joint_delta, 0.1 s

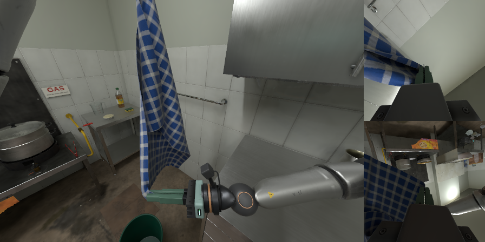R joints 92 48 -111 135 -46 -12 -40, 333 55 1095, 20 97 -14, -94 23 27, 2. L joints 118 18 -51 53 80 -46 148, 612 60 1607, 77 -63 13, 46 68 57, 2. Torso joints 381. Head -5 28. Camera 131 -8 1429, 88 -8 -47, -9 -100 0

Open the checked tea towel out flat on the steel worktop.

R446605669483510791536498 L474519548500560499453498
